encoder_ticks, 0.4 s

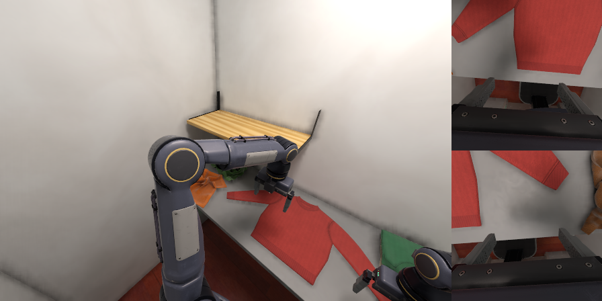R joints -10 19 2 109 -24 58 26, 410 -175 931, 0 0 -100, 0 -100 0, 110. L joints -14 16 0 92 -20 78 19, 441 194 1034, 0 0 -100, 0 -100 0, 110. Torso joints 462. Base. Head 42 32. Camera 40 61 1497, 63 57 -53, 67 -74 0
1933,2267,2071,3292,1774,2710,2345,110,1888,2229,2042,3096,1823,2931,2263,110,462,0,0,2048,2526,2412

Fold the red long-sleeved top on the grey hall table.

1934,2266,2070,3293,1775,2709,2342,110,1886,2230,2043,3097,1822,2931,2265,110,462,6,78,2049,2525,2413
